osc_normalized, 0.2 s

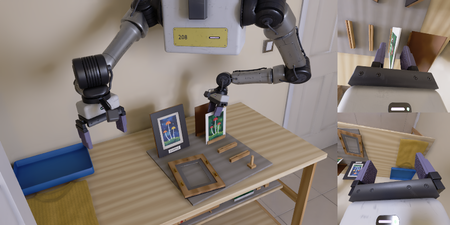R 590 -124 479, 2 3 -100, 90 -44 1, 94. L -118 17 193, 27 -22 -94, -63 -77 0, 37. Base. Camera 1076 270 854, -81 -34 -47, -36 93 -7

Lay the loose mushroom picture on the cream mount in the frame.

[0.000, 0.000, 0.000, 0.000, 0.000, 0.000, -1.00, -0.001, -0.001, -0.003, 0.000, 0.000, 0.000, 1.00, 0.000, 0.000, 0.000]
